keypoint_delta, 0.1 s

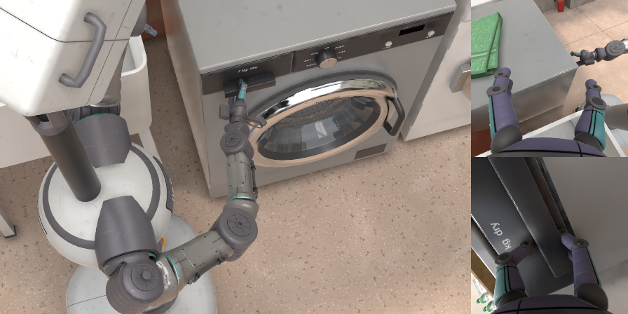R -4 1585 840, 2 20 98, -33 93 -19, 9, tips 0 -16 93, 8 2 94, -8 5 93. L -173 1378 910, 84 54 -2, -14 18 -97, 83, tips 0 50 96, 8 -49 97, -8 -49 97. Camera 2340, -1 92 39, 100 1 0

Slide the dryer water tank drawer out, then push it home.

R501501501496513497501497499t500501500i500500500m500500501 L500500501500501500500501500
